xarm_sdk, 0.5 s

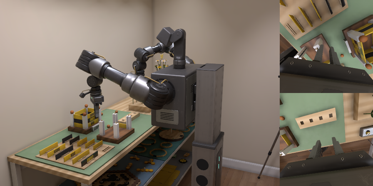R 455 -335 191, 0 0 -100, -1 -100 0, 37. L 541 66 159, 0 0 -100, 74 -67 1, 21. Base. Camera -464 1445 727, 44 -86 -25, -89 -45 -2
right.set_servo_cartesian([455.0, -334.7, 190.7, 179.9, -0.1, -0.3])
right.set_gripper_position(290)
left.set_servo_cartesian([540.8, 66.2, 159.3, 179.7, 0.0, 47.8])
left.set_gripper_position(161)
base.move(0.0, 0.0, 0.0)

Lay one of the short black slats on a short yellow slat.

right.set_servo_cartesian([454.9, -334.8, 190.4, 179.9, -0.1, -0.3])
left.set_servo_cartesian([607.3, 176.9, 91.7, 180.0, 0.0, 84.8])
